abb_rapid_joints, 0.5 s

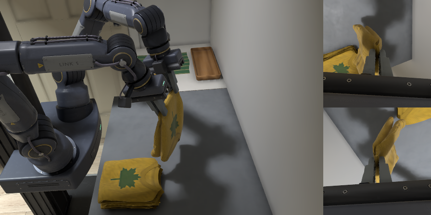R joints -25 4 -17 96 -14 63 -64, 464 -224 1053, 34 14 -93, -90 33 -28, 7. L joints -33 44 23 60 -35 80 -57, 503 -116 1054, 24 -14 -96, 91 -32 28, 7. Torso joints 422. Base. Camera 495 -839 1538, -4 79 -61, 100 -1 -8
T_ROB_R: MoveAbsJ [-24.6,3.6,-17.0,95.6,-13.8,62.7,-63.7], vmax, fine, tool0;
T_ROB_R: g_MoveTo 6.9;
T_ROB_L: MoveAbsJ [-32.7,44.5,22.5,59.6,-34.7,79.6,-56.5], vmax, fine, tool0;
T_ROB_L: g_MoveTo 6.7;
Set_torso [422.5];
Set_base [0.0,0.0,0.0];

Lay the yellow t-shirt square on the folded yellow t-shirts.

T_ROB_R: MoveAbsJ [-15.3,4.3,-21.4,90.3,-3.7,65.9,-94.6], vmax, fine, tool0;
T_ROB_R: g_MoveTo 5.2;
T_ROB_L: MoveAbsJ [-43.2,50.1,17.9,53.5,-37.1,82.0,-37.7], vmax, fine, tool0;
T_ROB_L: g_MoveTo 5.0;
Set_base [0.0,0.1,0.0];
